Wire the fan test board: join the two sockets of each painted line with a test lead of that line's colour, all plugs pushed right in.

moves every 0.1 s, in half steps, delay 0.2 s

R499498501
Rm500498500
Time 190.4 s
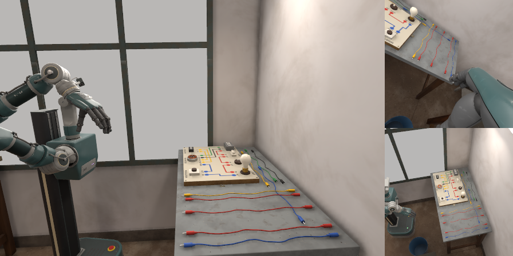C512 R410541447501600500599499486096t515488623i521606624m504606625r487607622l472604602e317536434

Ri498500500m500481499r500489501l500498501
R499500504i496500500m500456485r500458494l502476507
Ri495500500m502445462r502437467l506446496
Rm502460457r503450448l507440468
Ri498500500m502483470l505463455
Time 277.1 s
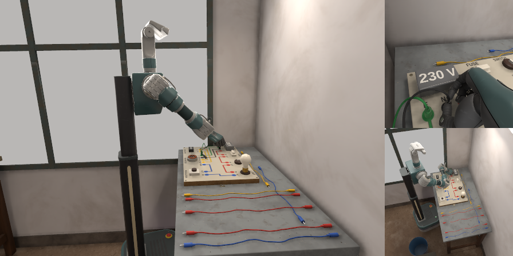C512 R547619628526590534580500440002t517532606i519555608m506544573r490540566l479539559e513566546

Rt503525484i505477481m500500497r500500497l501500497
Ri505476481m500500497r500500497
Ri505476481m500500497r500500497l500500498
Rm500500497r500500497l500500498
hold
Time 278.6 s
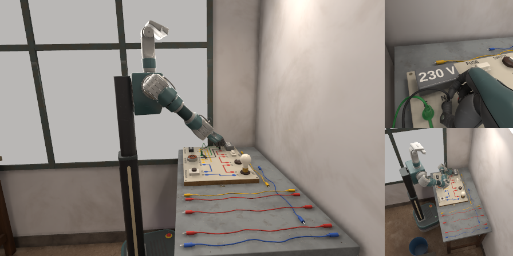C512 R547619628526590535579501439001t518534607i519556609m506545563r490542556l478541551e512567546

R497506500t501513493i502487492
R497502500t500499500i500499500
R497500500i500501500
R497500500t500498500i500502500
R499496501500498497500t500497500i500503500
R497490503t500497500i500503500
Rt500495500i499508499m500499504r500500503l500499503
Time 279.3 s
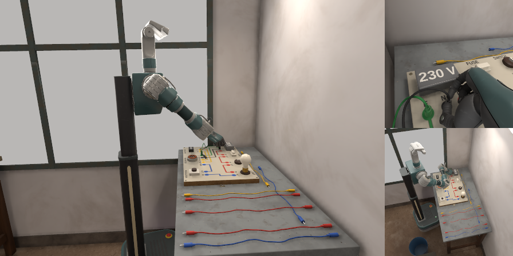C512 R547619628526590535579501439003t518533607i519557609m506545563r490542556l478542551e512567545

Rt500498500i499506499m500499506r500499504
Rt499500500m500500506r500497505l501498506
Ri499501500m500500506r500499506
Rm500500505l500500503
Rm500500504r500501503l500500502
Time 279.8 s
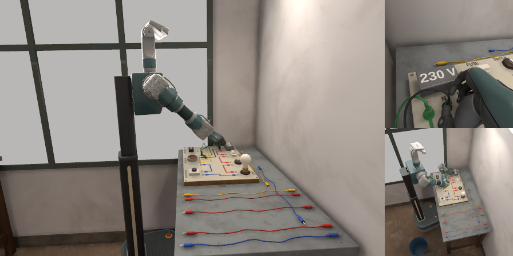C512 R547618629526590535580500440011t518529607i518565608m506544568r490540560l478540554e512566545

Rr500500502l500500502
hold
R497496500m500500501
R494492494
R491486489
R486478480501500499500e511496480
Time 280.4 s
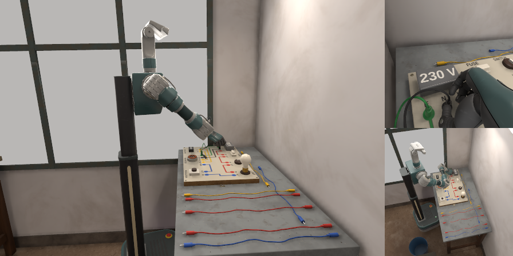C512 R547618629526590535580500440010t517529607i518565608m506544574r490540566l478540559e512566545

R478468473504500496500e512498470
R468468461511500491500e509508450
R458474451520500486500e502518435
R455486446525500480500e495524425
R457498447528500480500e478532425
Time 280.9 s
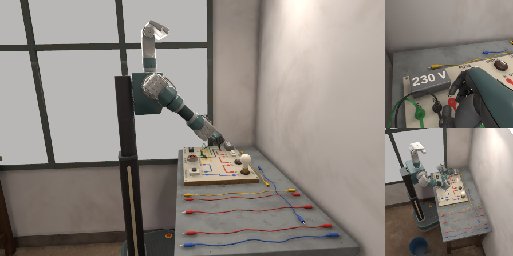C512 R542612623529588538580500440010t517529607i518565608m506544574r490540566l478540559e515567538

R465504458521500484500e471532438
R476504473514500488500e474526458
R487504490508500494500
R494502497
hold
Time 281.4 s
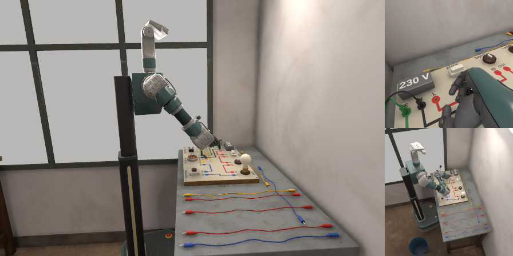C512 R534609612541573554580500440010t517529607i518565608m506544574r490540566l478540559e510574521

hold
R494488500500492497500e494502489
R490474499499482496500e493504473
R479456493496470493500e509490459
R469440489493458490500e532472450
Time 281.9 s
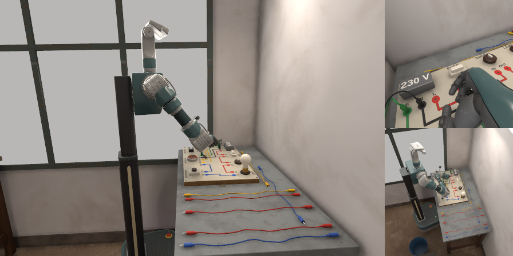C512 R533609611541572556581500441010t517529607i518565608m506544574r490540566l478540559e509575520

R456432482486448492500e544456446
R442432480477440495500e547448448
R432446478469440498500e545446463
R428466477462442499500e541450478
R429492478456446499500e537456497
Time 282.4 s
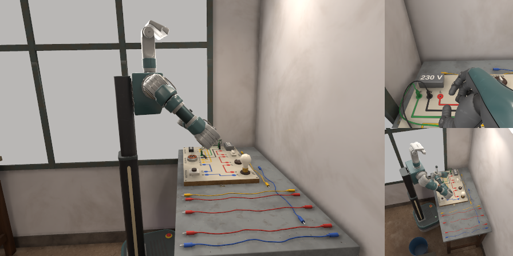C512 R521592607518578560598490484010t517529607i518565608m506544574r490540566l478540559e516567507

R435510481452448501500e533462512
R442524483450450499500e526468525
R447534485448452497500e527472535
R455546487448454491500e522478549
R462554491449456487500e514486561
